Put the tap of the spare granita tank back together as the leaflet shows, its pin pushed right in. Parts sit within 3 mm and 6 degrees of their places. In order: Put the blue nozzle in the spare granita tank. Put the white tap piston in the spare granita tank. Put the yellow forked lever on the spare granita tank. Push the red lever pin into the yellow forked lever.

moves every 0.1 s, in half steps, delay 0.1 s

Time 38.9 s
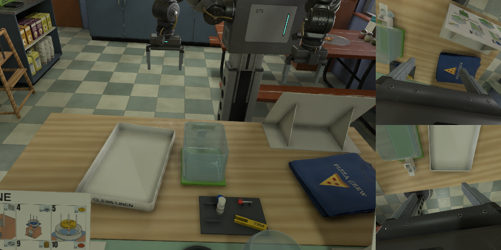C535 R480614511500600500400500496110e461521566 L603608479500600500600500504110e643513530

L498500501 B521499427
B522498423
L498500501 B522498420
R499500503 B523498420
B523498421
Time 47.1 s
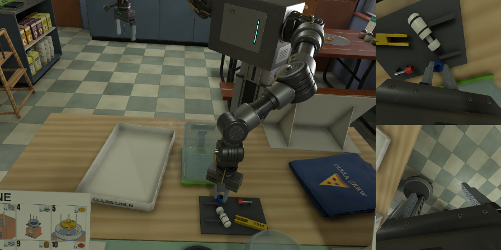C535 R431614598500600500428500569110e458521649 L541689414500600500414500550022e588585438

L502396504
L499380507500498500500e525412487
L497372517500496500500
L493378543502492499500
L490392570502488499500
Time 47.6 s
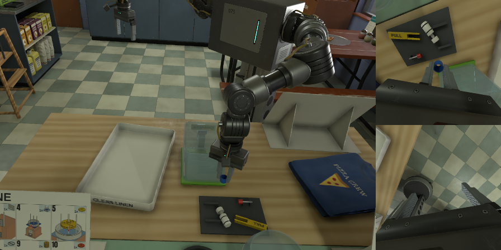C535 R431614598500600500428500569110e458521649 L541661416499600499413500549022e595565436

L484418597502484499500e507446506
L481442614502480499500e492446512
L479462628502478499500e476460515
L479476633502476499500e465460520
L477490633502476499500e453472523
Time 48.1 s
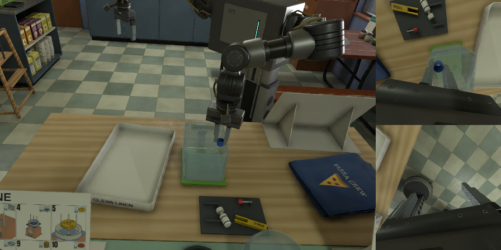C535 R431614598500600500428500569110e458521649 L537644443499600499406500534022e593553439

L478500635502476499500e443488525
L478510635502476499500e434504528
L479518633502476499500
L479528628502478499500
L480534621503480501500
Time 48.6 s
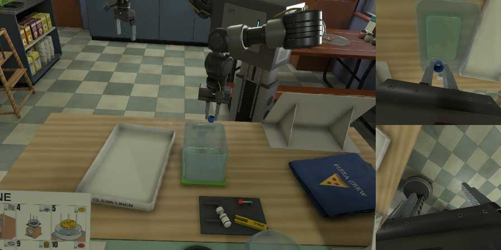C535 R431614598500600500428500569110e458521649 L531646476500600499401500514022e576553446

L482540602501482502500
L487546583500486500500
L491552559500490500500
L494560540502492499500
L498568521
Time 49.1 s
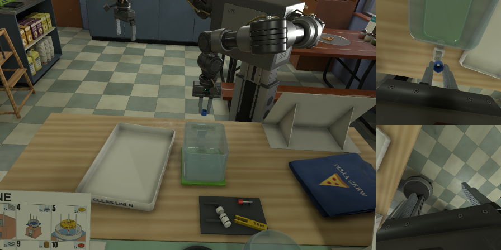C535 R431614598500600500428500569110e458521649 L527657498500600500400500501022e561564455

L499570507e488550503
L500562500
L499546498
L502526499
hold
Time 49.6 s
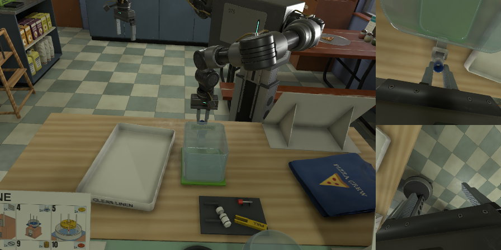C535 R431614598500600500428500569110e458521649 L527672499500600500400500499022e559575456

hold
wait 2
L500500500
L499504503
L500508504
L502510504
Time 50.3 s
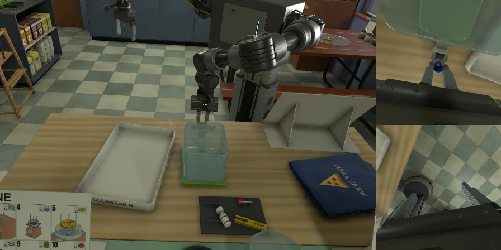C535 R431614598500600500428500569110e458521649 L527673499500600500400500499022e558575456

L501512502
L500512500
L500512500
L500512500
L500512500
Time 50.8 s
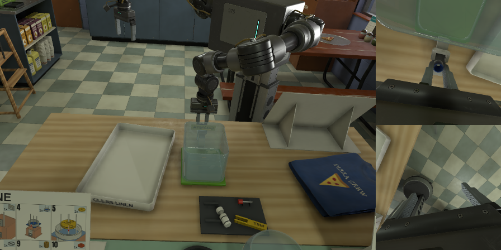C535 R431614598500600500428500569110e458521649 L527676500500600500400500499022e558578457

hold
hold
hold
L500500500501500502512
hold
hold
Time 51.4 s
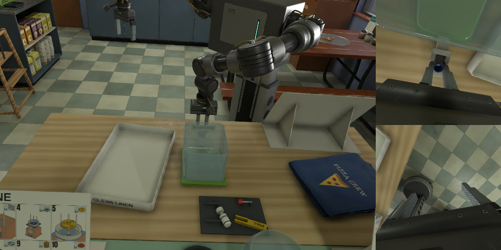C535 R431614598500600500428500569110e458521649 L527677500500600501400500499022e559579456

hold
L502496499
L502474499
L502446499
L499414498498502501500
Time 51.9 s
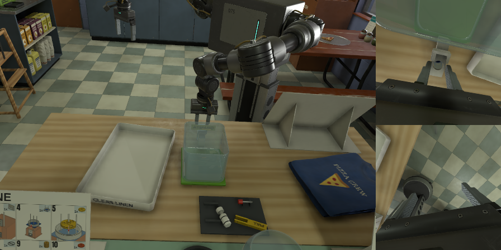C535 R431614598500600500428500569110e458521649 L527674500499600501400499499034e559575456

L501394493499508498508e513410494
L505390467499528498500e531404486
L510404439498550496500e550410475
L512430415498568495500
L514456408498574495500
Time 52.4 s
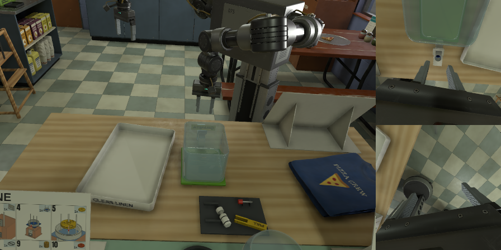C535 R431614598500600500428500569110e458521649 L528650492500600499403500524042e568554451

L512474405498578495500
L511482407498578496500
L511490407497578497500
L513494407496578495500e537480485
L512498405498578495500e532484488
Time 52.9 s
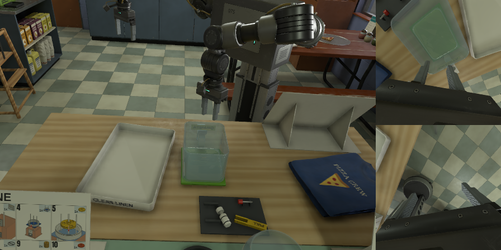C535 R431614598500600500428500569110e458521649 L531644468503600496439505579042e580548446

L512502405498578495500e526488490
L511506407498578495500
L512510405497578493500
L510512406499578492500e516508491
L511516407499576492500e514522487
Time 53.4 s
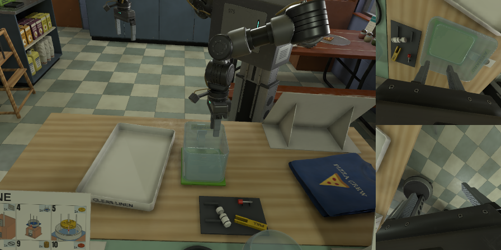C535 R431614598500600500428500569110e458521649 L534645444504600492503508600042e585547443

L513522407499578492500e513530485
L514526404499578492500e509532487
L512532405499578492500e503542488
L511538407498578490500e498548490
L510546414498572490500e490552493
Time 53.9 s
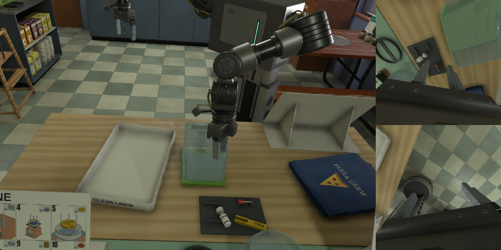C535 R431614598500600500428500569110e458521649 L537652420505599489565505576042e587557440

L508552426499562492500
L508558439499550494500
L504562454498538496500
L503568472499524498500
L502574486499512498500
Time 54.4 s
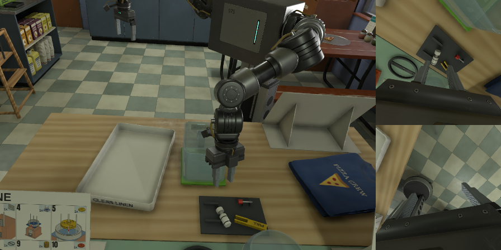C535 R431614598500600500428500569110e458521649 L539666404506599486592500539042e582568440

L499578494
L498576496498502501500
L500564500
L500548500
L500528500
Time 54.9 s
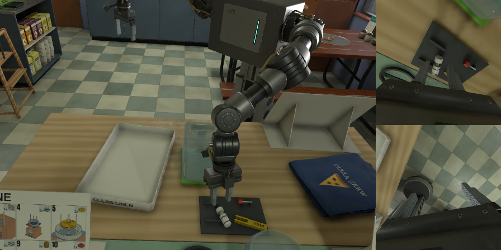C535 R431614598500600500428500569110e458521649 L539684402506599485593500536042e578582443

hold
hold
hold
L501514497
L505530496500502500500
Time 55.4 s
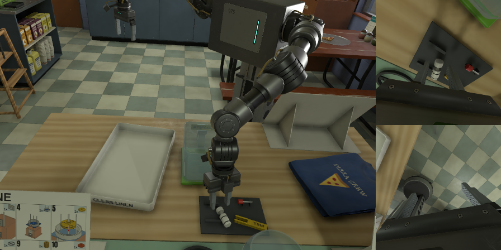C535 R431614598500600500428500569110e458521649 L539687402505599485593500536042e578584443

L505538496
L504532494
L502520495500502500500
hold
hold
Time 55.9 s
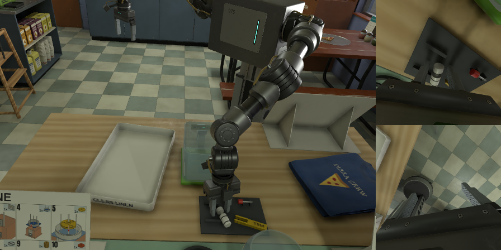C535 R431614598500600500428500569110e458521649 L540694401505599485594500534042e576590445

L501498502500500500472
hold
hold
hold
hold
hold
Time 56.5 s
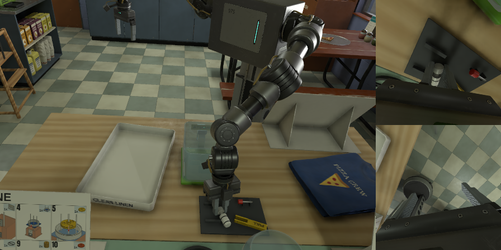C535 R431614598500600500428500569110e458521649 L540693401505599486594500534022e576589445

hold
L500500500500500500491
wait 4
L500472500501498502500
L500448500504496505500
L502440499512488517500
L503450501522480530500
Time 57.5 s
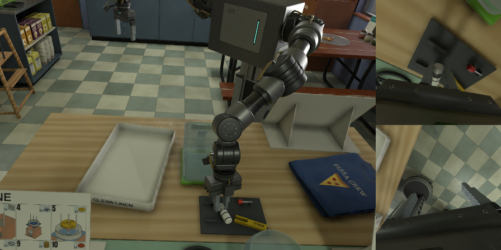C535 R431614598500600500428500569110e458521649 L540686401501599489592503538022e581582441

L504462498528472542500
L504472498531470545500
L502478499532468547500
L500480500532468547500
L500480500532468547500
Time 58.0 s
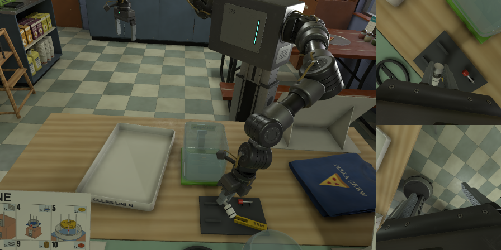C535 R431614598500600500428500569110e458521649 L540678401465593509574522563022e606583433

L502480499532470547500
L502484499532470547500
L503488497532468547500
L503490497532468547500
L503490497532468547500
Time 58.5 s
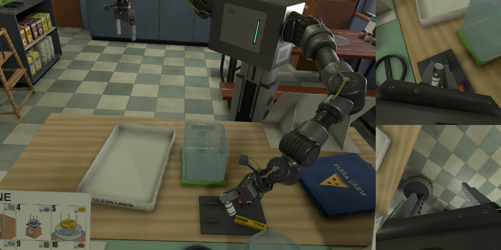C535 R431614598500600500428500569110e458521649 L540674401429568517544524586022e627595434

L503492497532468547500
L503496497529468546500
L505498496529468546500
L506500495531468545500
L508506494528472542500
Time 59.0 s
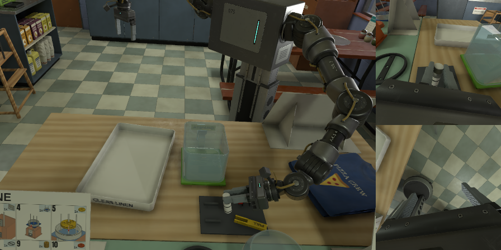C535 R431614598500600500428500569110e458521649 L541673400406532508512510599022e640614441

L508514494522476534500
L505524498514484522500
L502532499508492512500
L501524502
hold
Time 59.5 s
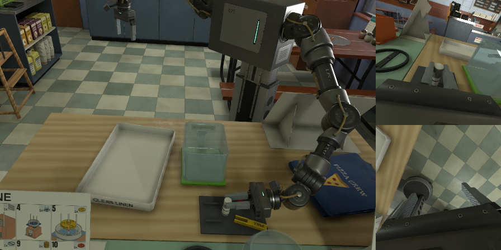C535 R431614598500600500428500569110e458521649 L542678399401514499499500600022e638627448

hold
hold
L500502500
L500506500
L498508501
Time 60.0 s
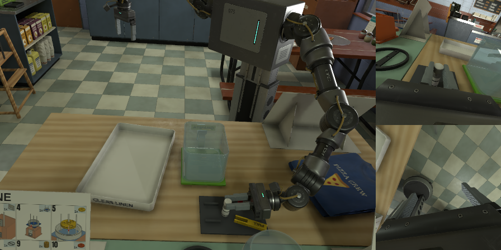C535 R431614598500600500428500569110e458521649 L542678399401514499499500600022e638627449

L498508501499500498500
L500506500
hold
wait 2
L500500500500500500520
hold
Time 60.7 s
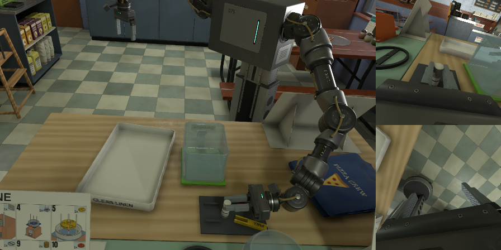C535 R431614598500600500428500569110e458521649 L542680399401515499499500600022e637627449

hold
hold
hold
hold
L500486500502500499500
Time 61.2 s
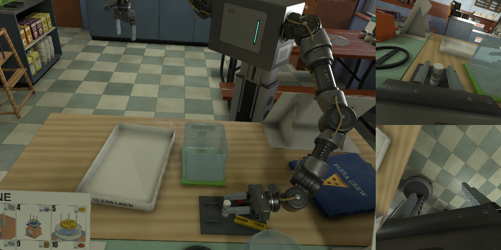C535 R431614598500600500428500569110e458521649 L542680399401515499499500600042e637627449

L500464500503498497500
L499456498507492486500
L499466498515484469500
L499482498520476456500
L502494499523474450500
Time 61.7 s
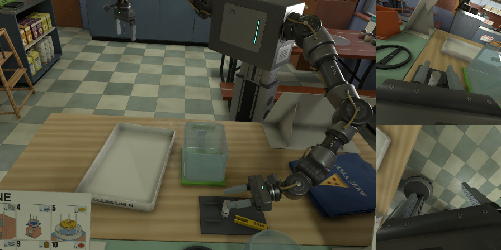C535 R431614598500600500428500569110e458521649 L541672398406533491488492599042e647615444

L502500499524474447500
L504502498524472447500
L504502498524472447500
L504502500524472447500
L503502501524474447500
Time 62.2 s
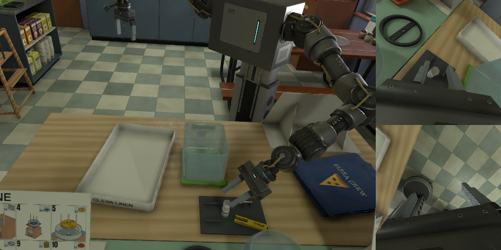C535 R431614598500600500428500569110e458521649 L542673398434573483459483590042e641603438

L503504501524474447500
L502504499524472447500
L502502499524472447500
L503502501524474447500
L502502505523474450500
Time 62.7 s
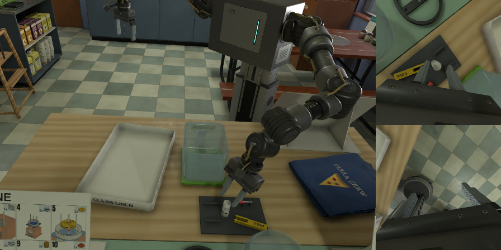C535 R431614598500600500428500569110e458521649 L544674398476597491433490574042e612594434

L501500506520478458500
L499500507515484469500e363470536
L500498504509490481500
hold
L500500500501498497500
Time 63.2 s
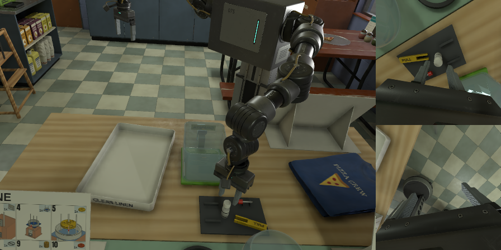C535 R431614598500600500428500569110e458521649 L544673399500600500423500564042e584588440

hold
hold
L498516501
L498532501e490514507
L500540500e486516508
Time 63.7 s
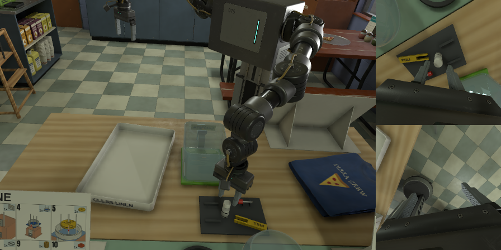C535 R431614598500600500428500569110e458521649 L544677399500600500423500564042e582590442

L499532498e488510508
L499518498e494506505
Le498502501
hold
L500500500500500500472
hold
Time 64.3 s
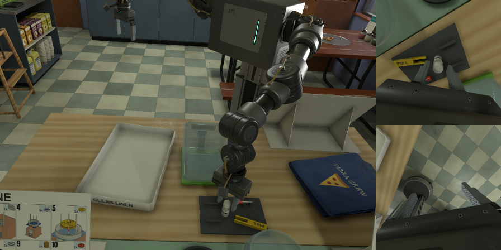C535 R431614598500600500428500569110e458521649 L544681399500600500423500564042e580591443

hold
hold
hold
hold
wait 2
L500474500
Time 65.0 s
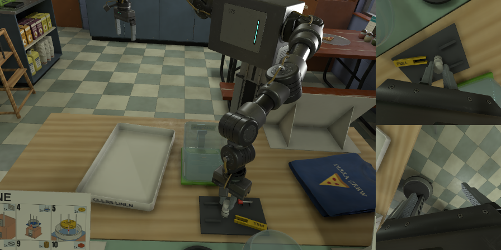C535 R431614598500600500428500569110e458521649 L544681399500600500423500564022e580592443

L500446500
L500412500e537428475
L501394508500500500500e541406475
L498382529500496500500e548390476
L492384556500490500500e544388487
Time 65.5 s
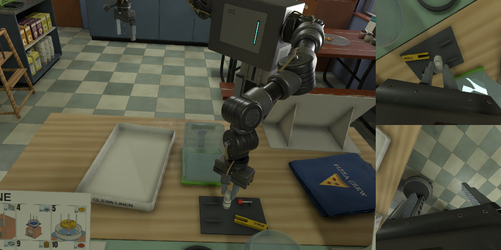C535 R431614598500600500428500569110e458521649 L543663399500600499423500564022e589573437

L488402585502484499500e538396496
L484416606502478499500e532406503
L482436620502476499500e517428508
L480448625502476499500e506438513
L478458631502474499500e491452515
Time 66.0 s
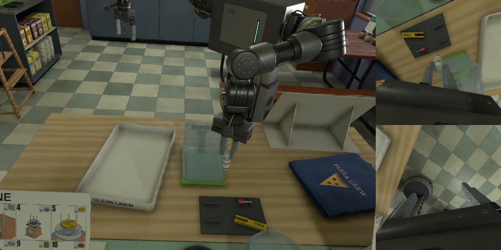C535 R431614598500600500428500569110e458521649 L540641423500600499414501550022e597551438

L477464633503474501500e482454519
L478472635503474501500e471458524
L477476638502474499500e461468524
L477484638502472499500e448484526
L474492637503472501500e442494526
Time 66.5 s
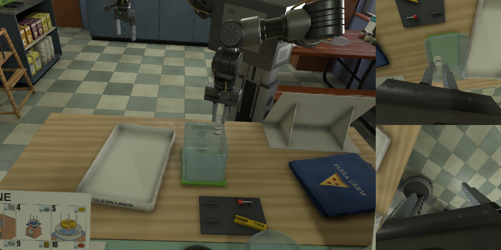C535 R431614598500600500428500569110e458521649 L535633456500600499404500529022e589542443

L477502638503474501500e430498534
L478508635502474499500
L478520622502476499500
L481532603502480499500
L487542578503486501500
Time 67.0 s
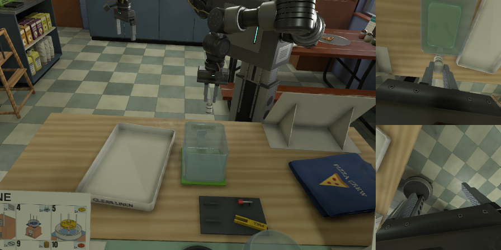C535 R431614598500600500428500569110e458521649 L529635489500600499400500507022e570544453

L491552559501490502500
L496562535501492502500
L497570519
L499572507e481552502
L499572503
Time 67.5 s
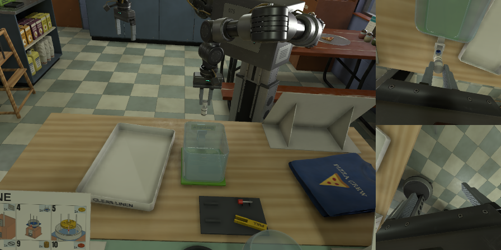C535 R431614598500600500428500569110e458521649 L527650500500600500400500500022e561557456

L500562500
L502548499
L502526499
hold
hold
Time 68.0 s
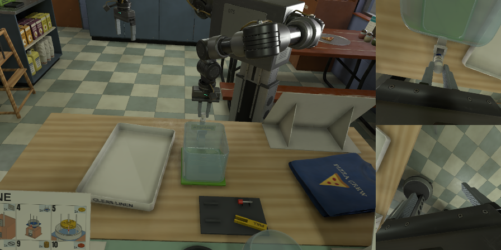C535 R431614598500600500428500569110e458521649 L528662500500600500400500500022e559565456

hold
L500502500
L498506501
L498510501
L500512500
L500512500
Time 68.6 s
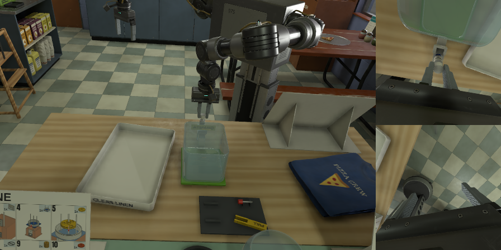C535 R431614598500600500428500569110e458521649 L527664500500600500400500500022e559566456

L500512500
L500512500
L502512499
L502512499
L500512500
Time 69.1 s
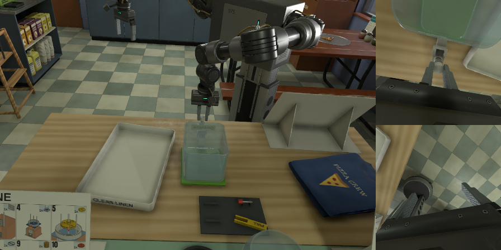C535 R431614598500600500428500569110e458521649 L527667500500600500400500500022e559569456

L500510500
L500510500
L500512500
L500512500
L500512500
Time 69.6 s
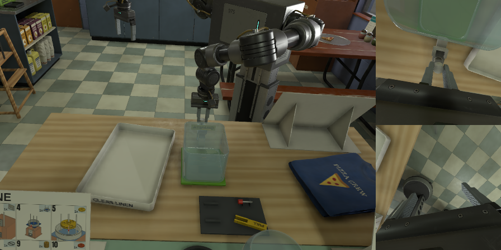C535 R431614598500600500428500569110e458521649 L527670500500600500400500500022e558571456

L500512500
L502512499
L502512499
L500512500
L500512500
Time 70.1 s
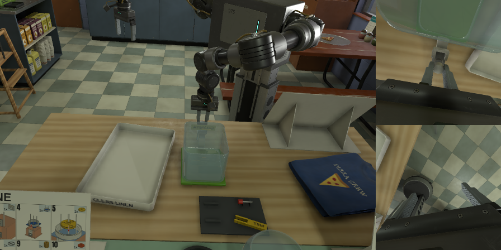C535 R431614598500600500428500569110e458521649 L527673500500600500400500500022e558574457

L500508500
hold
L500500500 B500500500
hold
hold
hold
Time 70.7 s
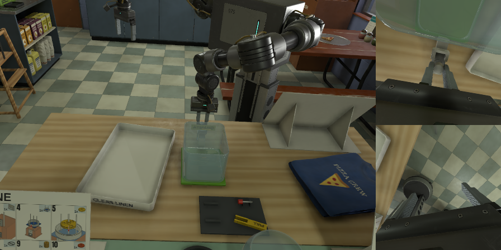C535 R431614598500600500428500569110e458521649 L527674500500600500400500500022e558575457

hold
hold
L502500499500498500512
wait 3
L501488502
L501464502
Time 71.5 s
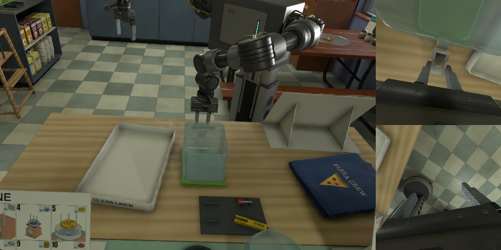C535 R431614598500600500428500569110e458521649 L527674500500600500400500499034e558574457

L503432497500502500500
L508404488500506500500
L523402468499518498500
L548420430499538498500
L568448402500554500500e604446440
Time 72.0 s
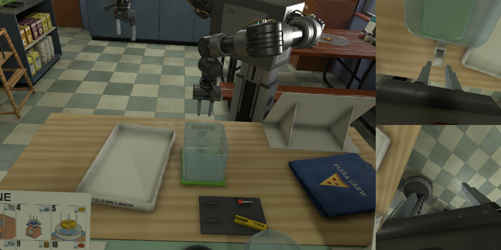C535 R431614598500600500428500569110e458521649 L530655495500600499400500508034e567558451

L578474386502560499500
L581492382502564499500
L578502381500566500500
L571508380499566498500e616502461
L563514377499564498500e606502472
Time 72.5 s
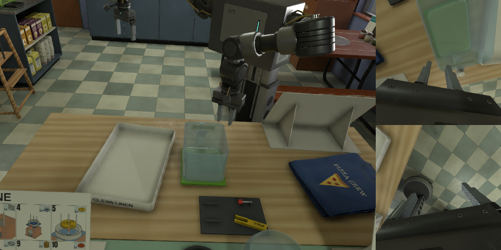C535 R431614598500600500428500569110e458521649 L549650467500600500419499558034e599554436

L556520372500566500500
L549526370498566501500
L541532367498566501500
L532536367497564499500
L523540367499562498500e510534493
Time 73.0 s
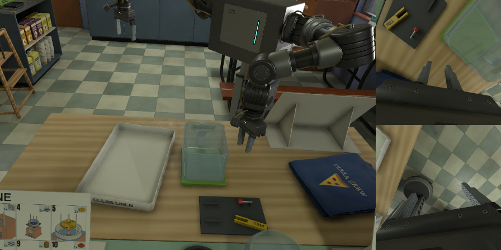C535 R431614598500600500428500569110e458521649 L562657434500600501463499593034e616559433

L516544365498562501500e493542494
L514550371498560501500e480552496
L512550381498556501500e471558498
L509550399498548501500e459554501
L504548417498540501500e451554502
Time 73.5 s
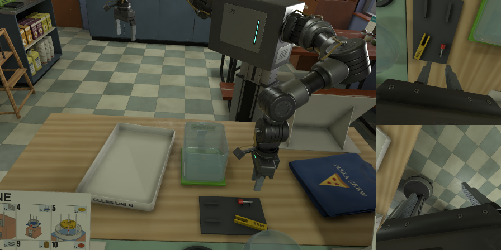C535 R431614598500600500428500569110e458521649 L567668402500600501512499599034e611571432

L501550438498530501500e450554507
L500562461497520499500
L496564477497512499500
L496560491
L497544499
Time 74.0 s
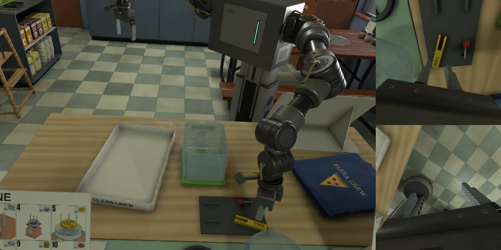C535 R431614598500600500428500569110e458521649 L568682390501600500532499595034e600584434

L498522501
hold
hold
L498516501501500502500
L498532501
